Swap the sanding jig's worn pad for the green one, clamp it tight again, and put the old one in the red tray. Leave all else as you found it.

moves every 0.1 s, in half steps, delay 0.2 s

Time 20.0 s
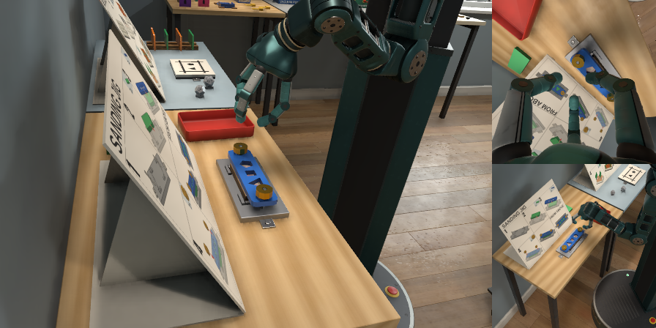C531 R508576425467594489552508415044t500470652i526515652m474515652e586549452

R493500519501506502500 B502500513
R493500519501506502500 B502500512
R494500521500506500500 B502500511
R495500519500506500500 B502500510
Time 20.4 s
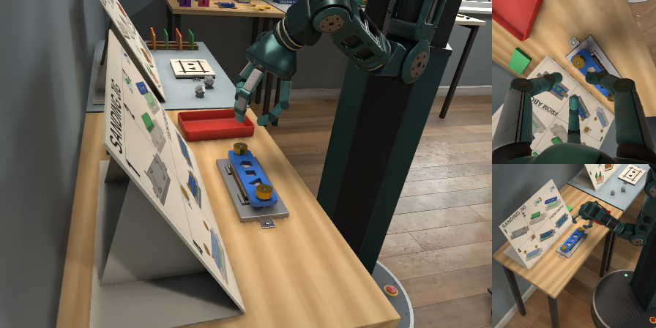C531 R508575425467594490552509415044t500470652i526515652m474515652e586549451

R493500516 B501500510
R494500515500504500500 B501500509
R496500514500504500500 B502500508
R496500514500504500500 B502500507
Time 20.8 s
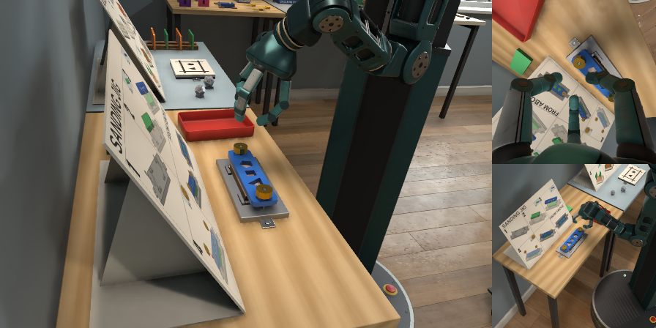C531 R508575426467594490551509415044t500470652i526515652m474515652e587549450

R495500512500504500500 B501500507
R495500509 B501500506
R496500511500502500500 B501500505
R498500510 B501500504
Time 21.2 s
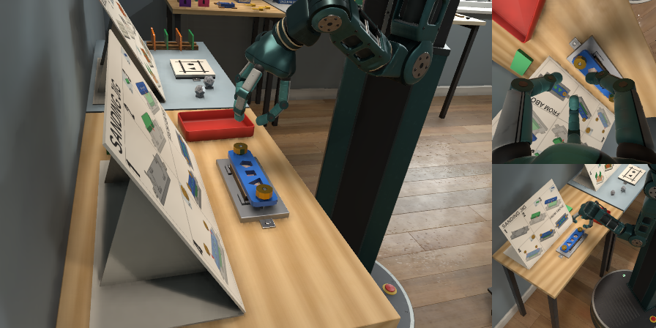C531 R508575426467594490551509414044t500470652i526515652m474515652e587549450

R498500507500502500500 B500500503
R497500505 B500500502
R497500505500502500500 B500500502
R498500504
